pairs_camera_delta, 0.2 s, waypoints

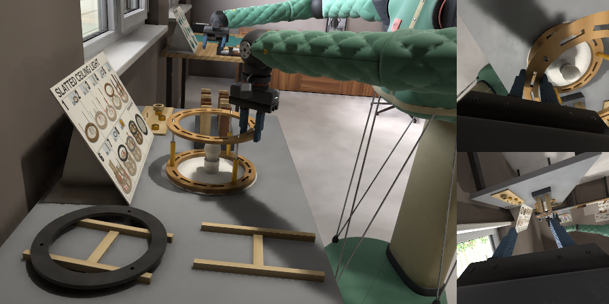R -64 -452 1704, -11 75 -65, 99 10 -6, 66. L 54 -42 983, -7 91 40, -85 -26 45, 28. Camera 1259, 8 -91 -41

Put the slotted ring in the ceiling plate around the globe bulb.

R: position x=+0 y=+0 z=+0 | L: position x=-1 y=+11 z=+5 rotation rx=+0.1 ry=-0.1 rz=+0.2 grip=-12
